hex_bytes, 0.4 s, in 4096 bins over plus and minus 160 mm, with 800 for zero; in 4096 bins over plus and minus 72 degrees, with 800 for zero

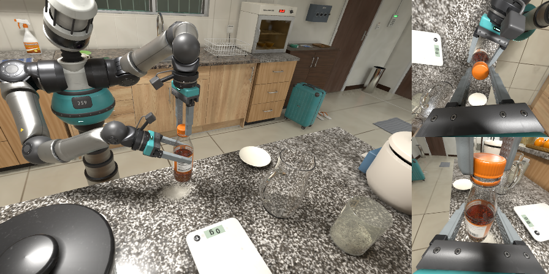R -27 458 564, 91 39 15, 17 -1 -99, 64. L -39 357 562, 0 100 0, -61 0 80, 39. Camera 599, 4 57 82, 100 -8 0

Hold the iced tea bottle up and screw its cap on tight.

7FC7FE8018067FF7FF4698017FA8017FE7FECC5970
